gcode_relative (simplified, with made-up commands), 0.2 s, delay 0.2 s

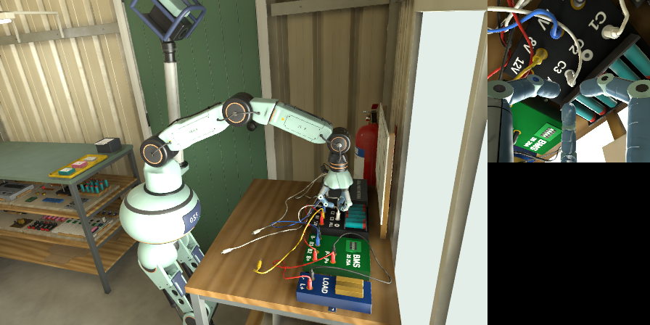R 656 21 86, 0 0 -100, 99 16 0, 26, tips 0 -20 133, 20 12 133, -17 10 133. Base. Camera 714 -1020 711, -33 86 -39, 94 32 -9

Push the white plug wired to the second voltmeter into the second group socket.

G91 G1 X-42.2 Y-10.6 Z15.1 A-0.1 B0.6 C-13.3 S23.8
